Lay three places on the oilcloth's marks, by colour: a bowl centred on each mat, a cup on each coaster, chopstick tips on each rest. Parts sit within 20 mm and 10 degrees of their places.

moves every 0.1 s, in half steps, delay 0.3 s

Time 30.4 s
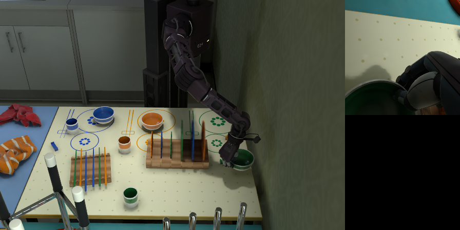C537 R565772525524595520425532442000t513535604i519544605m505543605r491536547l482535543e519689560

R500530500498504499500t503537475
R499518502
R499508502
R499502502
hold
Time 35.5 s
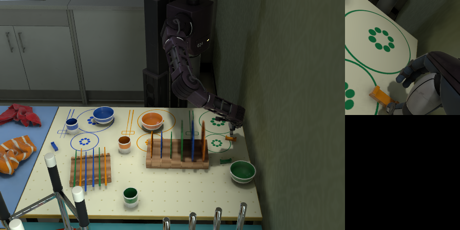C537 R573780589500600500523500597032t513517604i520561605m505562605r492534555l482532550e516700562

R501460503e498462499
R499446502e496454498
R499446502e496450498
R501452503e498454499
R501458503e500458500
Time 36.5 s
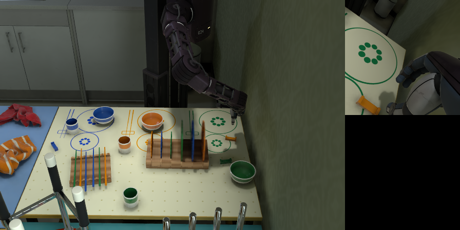C537 R573761589500600500523500597032t513517604i520561605m505562605r492534555l482532550e516682561

hold
hold
hold
R499502502
R499526502
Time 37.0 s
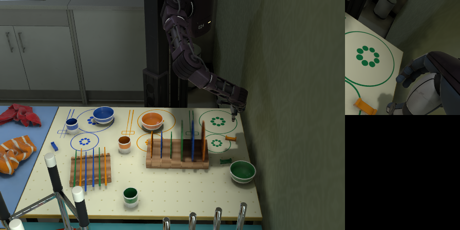C537 R573758589500600500523500597032t513517604i520561605m505562605r492534555l482532550e517677562

R501556503
R501576503
R499580502
R499562502
R499540502
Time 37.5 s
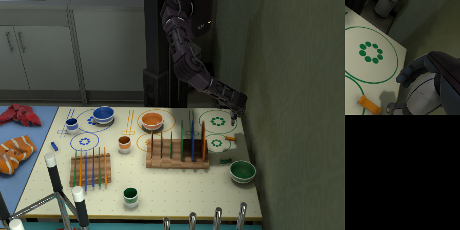C537 R573766589500600500523500597032t513517604i520561605m505562605r492534555l482532550e518680564

R499520502
hold
hold
hold
R501518503e510506507
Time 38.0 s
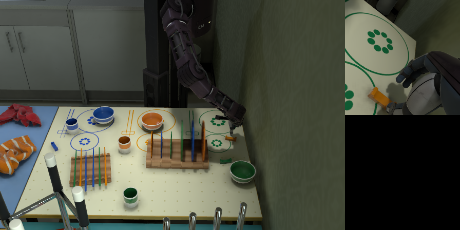C537 R573778588500600500523500597032t513517604i520561605m505562605r492534555l482532550e521691569

R501536503497502501500
R501544503
R499542502500502500500
R499534502
R499522502500502500500
R501508503498502499500
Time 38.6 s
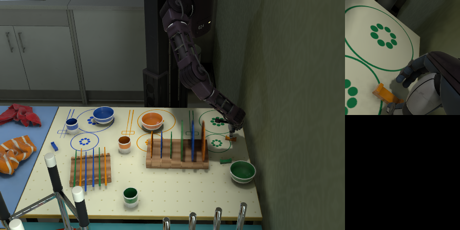C537 R573784588500600499524501597032t513517604i520561605m505562605r492534555l482532550e524694572

R501502503
hold
hold
R501498503500498500500t500505500i500496500m501496500
hold
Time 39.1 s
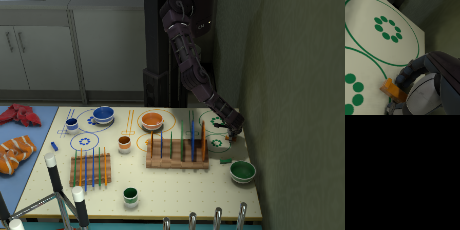C537 R573790588500600499525501597032t513517604i520561605m505562605r492534555l482532550e525698575

R502498501500498500500i500496500m500495500
R500498500500496500500t500504500i500496500m500495500
R499500502i500496500m500495500
Rt500504500i500496500m500495500
Rt500503500i500496500m500495500
Rt500504500i500496500m500495500
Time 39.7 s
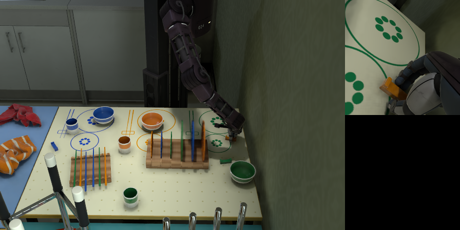C537 R573789588500600500523500597022t513522604i520556605m505557605r492534555l482532550e526698576

Rt500499500i500496500m500495500
R501496503t500503499i500499500m500499499
R499484502t501511497i499497499m499497498r500500499l500501499
R499468502t501518494i499495498m499494497r500500497l501500498
R499460502t501518494i499493497m499492496l501500498
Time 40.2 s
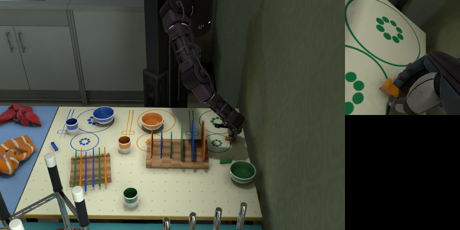C537 R573790588500600500523500597013t513524605i520551605m506550606r492534555l482532550e526699576

R501460503i499491497m500491496l501500498
R501470503r500500498l501500498e495474482
R501478503r500500498
Rr500500498l500500498
R499496502
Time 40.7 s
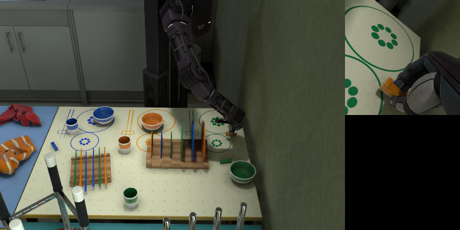C537 R573782589500600500523500597011t513527604i520551605m505550605r492534553l483533548e523693571

Rr500500498l500500498
hold
R497494503
R476472505r500501498l500501499
R451446507500498500500
R426428509500494500500
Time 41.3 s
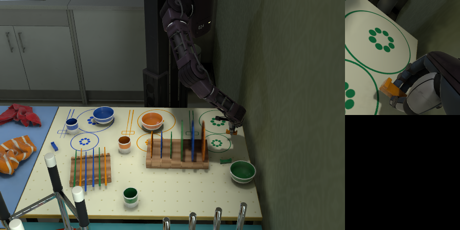C537 R573779588500600500523500597011t513527604i520550605m506550605r492533549l482533544e523691569

R407422512500494500500
R396434513500494500500e404438475
R386454515502494501500
R377474516501494503500r500501499l500501499
R371490515499494502500
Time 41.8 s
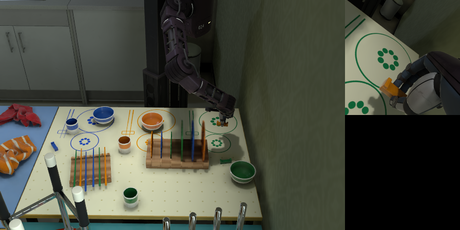C537 R559766590500600499520501598011t513527604i520550605m506550605r492534548l482534543e507679562

R366498515500494500500
R366500517502492501500
R366500517501492503500
R368500516501494503500
R367500514499494502500
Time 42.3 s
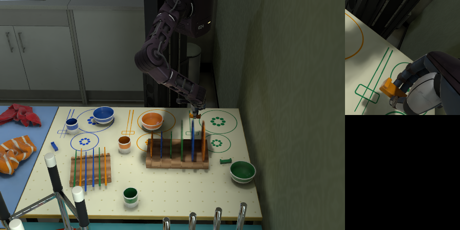C537 R526759593501600499515501599011t513527604i520550605m506550605r492535547l482535543e479669563

R369500514500494500500
R369504514500494500500
R372510513499494502500
R381528513501494503500
R394546512502494501500
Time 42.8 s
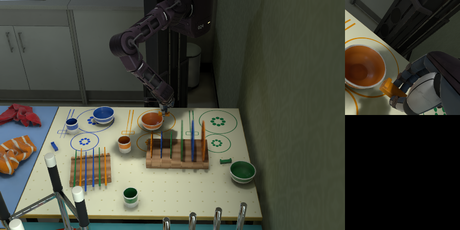C537 R491759597500600500509500600011t513527604i520550605m506550605r492535547l482535543e457660574

R418556508500494500500
R441556505499494502500
R452556505499494502500e527552488
R465548504e507546503
R480536506e491538516
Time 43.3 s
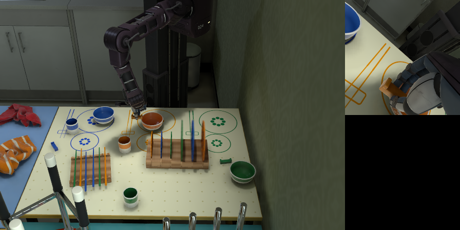C537 R461768600501600500504500600011t513527604i520550605m506550605r492535547l482535543e454659576

R484528506e484530521
R488526503e487528520
R489526504500498500500e489528519
R491528500e492530518
R495532502e493534521
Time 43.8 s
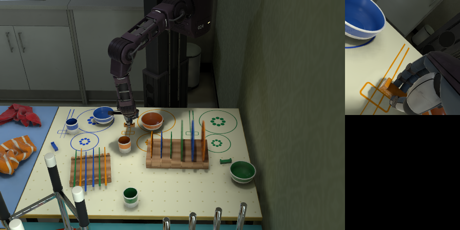C537 R452780601500600500502500600011t513527604i520550605m506550605r492535547l482535543e455670577

R499530502e496534518
R502520501e499522513
R503510499
hold
hold
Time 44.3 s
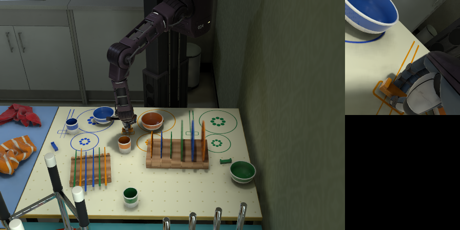C537 R450788602500600500501500600011t513527604i520550605m506550605r492535547l482535543e453678582

hold
hold
hold
R504500500
hold
hold
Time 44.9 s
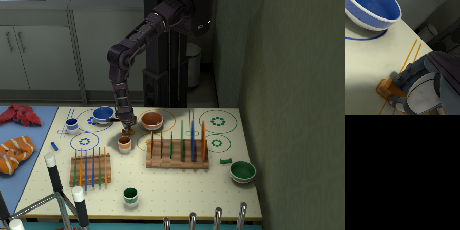C537 R450789601500600500501500600011t513527604i520550605m506550605r492535547l482535543e453680583

hold
R504498502t501509497i499495498m499495498
R502496501t500501500i500499500m500499500
R502494501t500498500i500502500m500502500
R503492499t500497500i500504500m500504500
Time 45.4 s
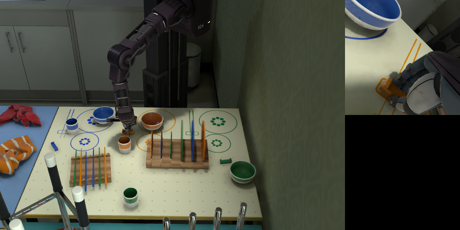C537 R450790601500600500501500600011t513527604i520550605m506550605r492535547l482535543e453680583

R503480497499502502500t500494500i500508500m500509500r500500501l500500501
R503466493499506502500t500494500i500507500r500499505l500499503
R508446477500514504500t500497500r500499504l500498505
R515428456501526507500t500499500m500501500l500499503
R524420430501540512500r500500502
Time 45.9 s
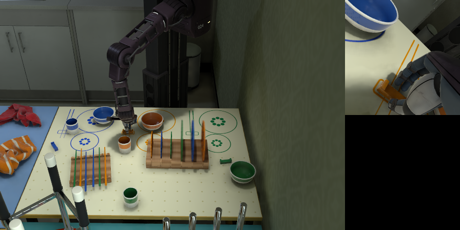C537 R450786601499600500502500600023t513521604i520557605m505557605r492535547l482535543e453678582

R531420411504550515500l501500501
R543426399506556516500
R551432394508560517500r500500502l500500501
R562438394511560516500l500500501
R571444398511560514500l500500501
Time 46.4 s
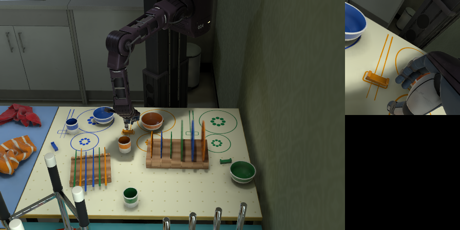C537 R455767584490599503533501594028t513519604i520559605m505560605r492534552l482533547e455661576

R584448408511560514500r499500502l500500501
R594448421514562513500l500500501
R604450439515560511500r500500501l500500501
R610456450514558508500
R611468461515556506500
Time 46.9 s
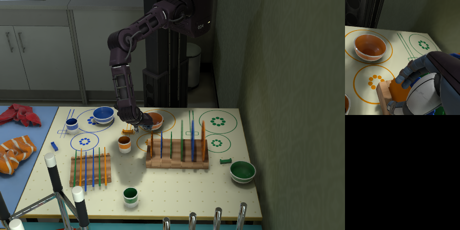C537 R473752558483596521578500563028t513519604i520560605m505560605r492534555l482533549e457659574

R610480470515554505500
R600492481514546502500
R588500489511540500500
R565504496509530500500
R543504497504520500500
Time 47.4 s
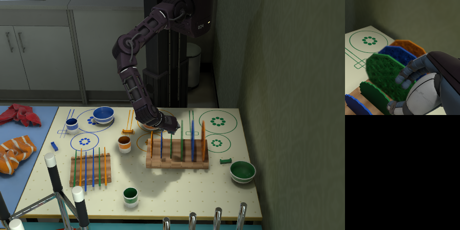C537 R501743547492591541598500518028t513519604i520560605m505560605r492534555l482533550e460665572

R522502501502510501500
hold
R501498503
hold
hold
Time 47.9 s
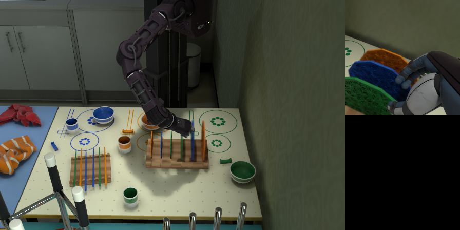C537 R514744546500588547600501498028t513519604i520560605m505560605r492534555l482533550e462671572

hold
R501500503
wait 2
R500514509t500501500m500499500
R500526515501502498500t500506499i500497500m500497499
R499532517t500501500i500500501m500499500
R499528517500502500500t500506499i500497499m500497499
R501522513t500499501i500499500m500500501
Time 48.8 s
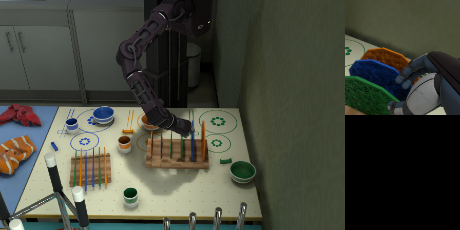C537 R514746547501588547600500498027t513520604i520559605m505559605r492534555l482533550e462671572

R502514510500502500500
R502506505m500501500
Rt500499500
hold
hold
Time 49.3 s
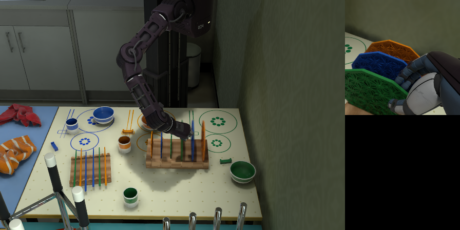C537 R514752550502588547600500496023t513522605i520557605m505558606r492534555l482533550e462674573

Rt500506500i500494500m500496500
R501500503500498500500
R501500503500496500500i500494500m500496500
Rt500505500i500494500m500495500
R502498501t500505500i500494500
Rt500505500i500494500m500495500
Rt500505499i500494499m500495500
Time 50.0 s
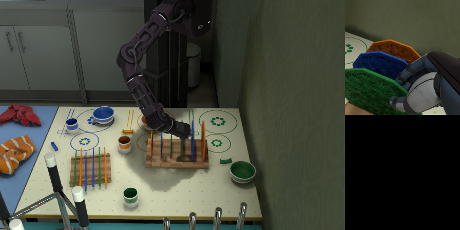C537 R514752550501588547600500498012t513527605i520551606m505553605r492534555l482533550e462675573

Rt500504500m500495500
Rt500501499i499499499m500495500
Rt500502499i499498499m500499500
Rt502519492i497490496m499493496r500500499
R501496503t505535481i496482492m498486491r500500497l501500498
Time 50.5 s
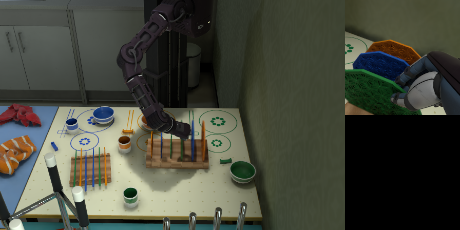C537 R514752550501588547600500498002t513531605i521545606m506546605r492534555l482533550e463675573

R501482503t507542471i494477488m498481487
R502464501i494477487m498481487
R501454503i494476486r500500498l500500498
R501450503r500500498
R501460503500498500500i493477487r500500498l500500498
R501472503
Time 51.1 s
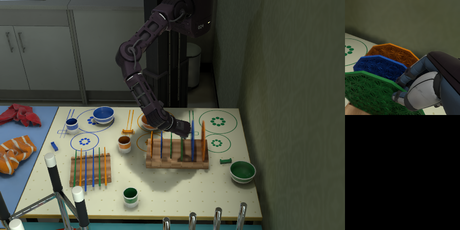C537 R514748550501588547600500498000t512534604i520544606m505544605r492534553l482533548e461672573

R502486501r500500498l500501498
hold
hold
Rr500501498l500501499
hold
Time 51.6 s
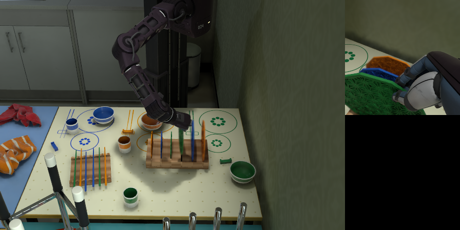C537 R514740550501588547600500498000t512534604i520544606m505545605r492534550l482533545e460664572

R502496505498502504500
R513482519497510516500
R527466534495518531500r499501499l500500499
R541456551495524541500
R549454563497528547500
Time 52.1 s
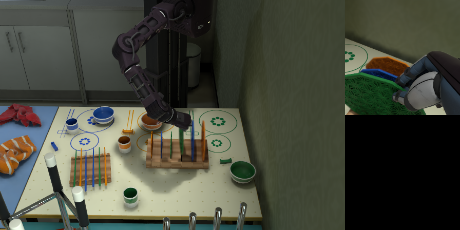C537 R514739550501588547600500498000t512534604i520544606m505545605r492535547l482535543e459664572

R557464573499532548500
R563478580499534548500
R571490586500538544500
R575496592503540543500e557622486
R575500592502538536500e577600479
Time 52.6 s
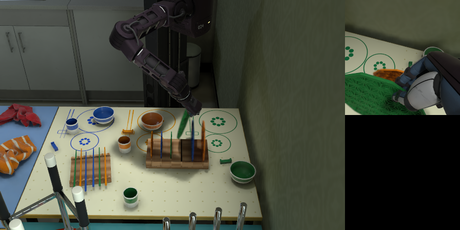C537 R523730564478586546591535477000t512534604i520544606m505545605r491536547l482535542e459653572

R570500585501532527500e585548470
R565502586502530521500e590508463
R567504591499532517500e602494462
R568512593496536514500e616496470
R565532590494538513500e620506481
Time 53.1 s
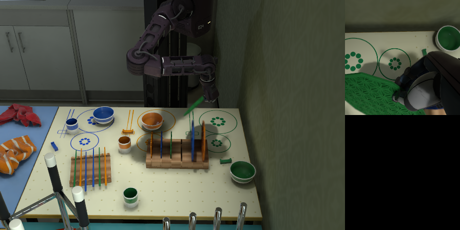C537 R541729587467576556563562453000t512534604i520543606m505545605r491536547l481535542e473677568

R555556579493536512500e614516495
R543582565493536510500e603522508
R534596552492532508500e594520515
R523598536493526506500e580516518
R517592521494518504500e559520520
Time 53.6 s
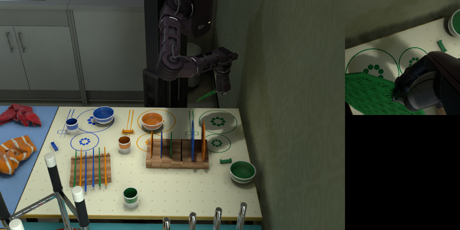C537 R558736610475574562537567435000t512534604i520543606m505545605r491536547l481535542e504678561

R511582500497510503500
R507570484
R506566472
R508564466
R511564465
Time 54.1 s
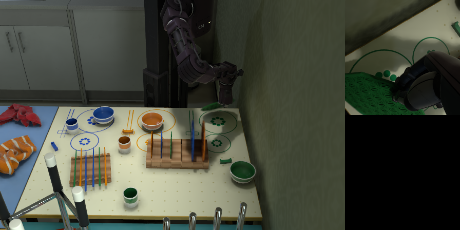C537 R565760618484576562520564426000t512534604i520543606m505545605r491536547l481535542e522684566

R508562471t507538474i493476486m498479486
R505558478e511522516
R503552484
R502542490i492474485m498478484
R502534495
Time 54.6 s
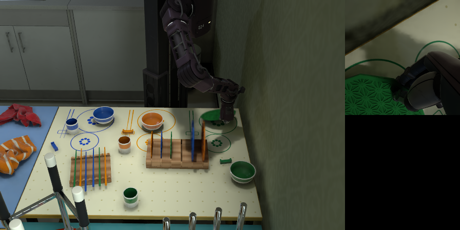C537 R567777609484576563519565427000t512535603i521545606m505546606r491536547l481535542e522691569

R501522498i492471484m498477483
R501514498
R500506500494500499500t508537475
R500502500i491468482
R500502500495500498500
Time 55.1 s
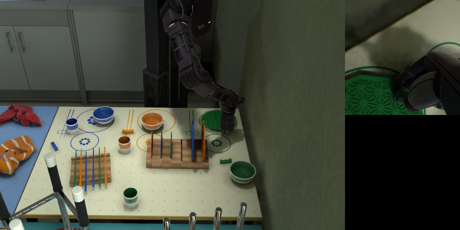C537 R568787607484575564519566427000t512535603i521549607m505547606r491536547l481535542e524695573

R500502500
hold
Rt506528485i494476489m499483488
R500500500493500497500t502509497i498493498m500495497
R499500502488500497500t500499500i500501500m500501500
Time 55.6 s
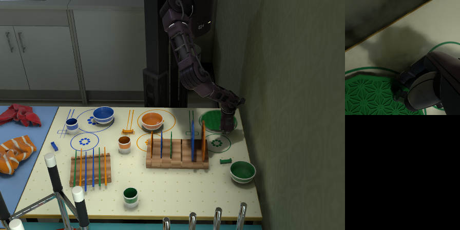C537 R568788606484575564518566427000t511535603i521549607m505547607r491536547l481535542e524696573

R499500502483500495500t500496500i500502500m500503500
R500498500478498495500t500494500i499504499m500505499
R501498503475500493500t501484501i499514498m500513498r500498502l500500501
R500498504473500492500t501482500i500513497m500513497r500499505l501498504
R500496504473500492500t501490501i499510498m500508499r500499504l500499503
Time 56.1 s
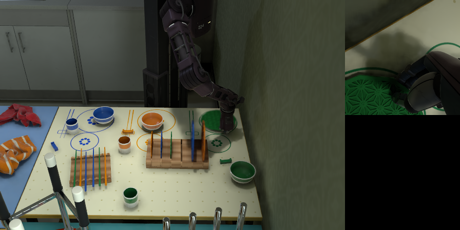C537 R568788606485580558520560423006t511532603i521552607m505550607r491536547l481535542e524696573

R502498501478500495500t500498501i499507499m500502500l501499505e510504507
R502500495502500501500t500502501i499502500m500498501r500501503
R505496485522500505500t500502500i500497501l501499503
R508484477508500501500i501496501m500498500r500500503
R506470476485498495500l500500501
